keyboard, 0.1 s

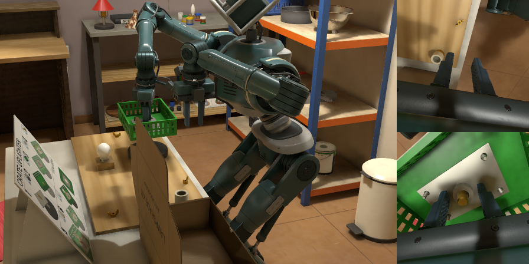R -174 639 1597, -2 100 0, -2 0 -100, 46. L -12 552 1373, -1 100 1, 95 1 32, 30. Base. Camera 1522, 0 39 92, 100 0 0

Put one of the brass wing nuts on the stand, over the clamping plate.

R> a3 r14 w5 e3
